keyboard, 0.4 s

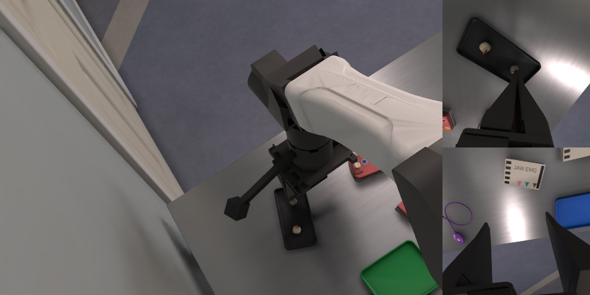R 539 542 551, 0 100 0, -87 0 -49, 75. L -41 643 259, 0 100 -2, -53 2 85, 0. Camera 669, -20 86 47, 97 23 0

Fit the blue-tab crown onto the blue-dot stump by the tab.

L> a1 r4 w2
